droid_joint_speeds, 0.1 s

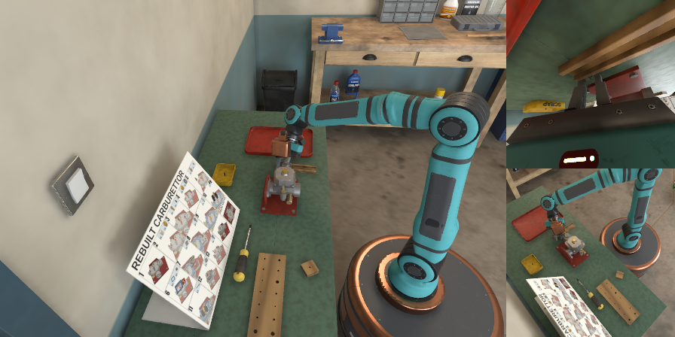R joints 18 3 112 38 75 -112, 655 -48 17, 10 59 -80, -99 16 0, 16. Camera 338 846 871, 33 -67 -66, -91 -41 -4

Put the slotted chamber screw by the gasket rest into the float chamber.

[0.00, 0.00, 0.00, 0.00, 0.00, 0.00, 0.85]
